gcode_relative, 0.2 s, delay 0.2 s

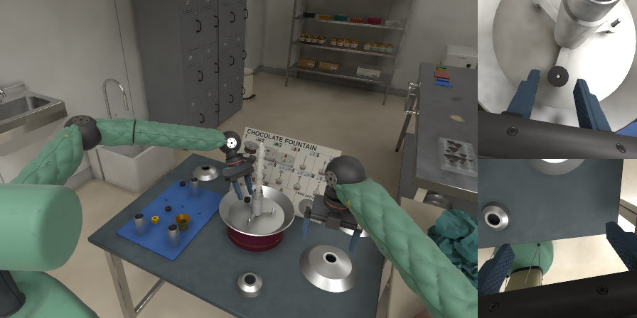R 553 -441 273, 0 0 -100, 0 -100 0, 110. L 813 -119 128, -25 -43 -87, -87 50 0, 42. Base. Camera -77 -417 885, 79 29 -54, 36 -93 3

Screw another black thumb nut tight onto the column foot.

T2 G91 G1 X-10.5 Y47.9 Z16.1 A-0.1 B-0.1 C-5.2 S44.6
